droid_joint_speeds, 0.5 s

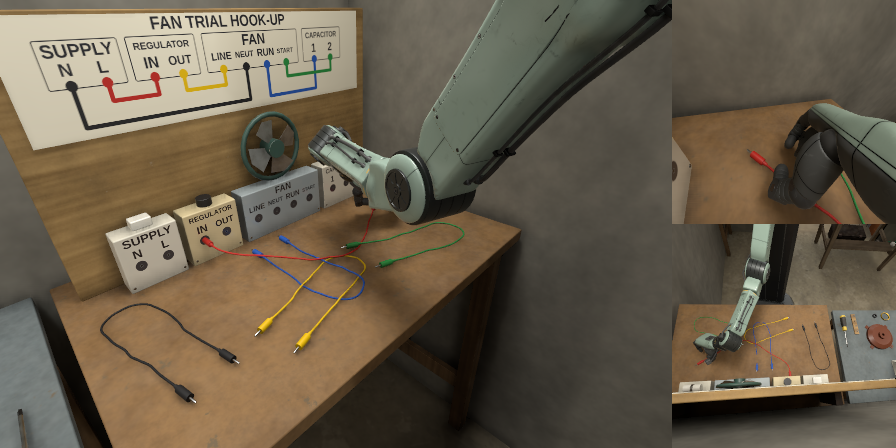R joints 8 28 62 -43 -87 122, 676 -238 33, 35 -21 -91, -51 -86 0, 17, tips 22 31 129, 23 82 130, 8 53 89, -13 48 80. Torso joints 694. Base. Camera -18 317 465, 75 -46 -48, -54 -84 -4

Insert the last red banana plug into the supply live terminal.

[0.04, 0.26, -0.56, -0.03, 0.23, 0.20, 0.85, 0.000, 0.000, 0.000, 0.000, 0.000, 0.000, 0.000, 0.000, 0.000, 0.000, 0.000, 0.000, 0.000, 0.000, 0.000, 0.000]
